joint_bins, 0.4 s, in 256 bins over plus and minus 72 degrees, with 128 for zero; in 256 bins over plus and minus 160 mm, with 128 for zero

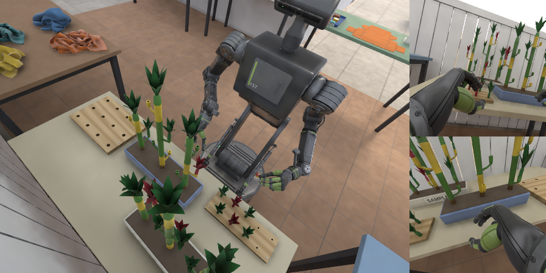R joints -22 28 -27 131 -14 -48 92, 350 -105 57, 35 61 -71, 87 -49 1, 37, tips 15 20 125, 24 73 126, 7 73 125, -10 41 66, -21 40 59. L joints -43 0 22 110 129 -50 -71, 268 215 74, 57 -75 -35, -76 -32 -56, 28, tips 14 -25 125, 24 -68 125, 6 -69 125, -10 -41 66, -21 -40 59. Torso joints 359. Base. Camera 811 191 872, -53 -31 -79, -64 76 13

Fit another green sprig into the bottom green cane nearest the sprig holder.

128 128 128 128 128 128 128 100 128 128 128 128 128 128 128 128 128 128 128 128 128 128 128 128 128 128 128 128 128 128 75 128 128 128 128 128 128 128 128 128 128 128 128 128 128 128 128 126 167 128
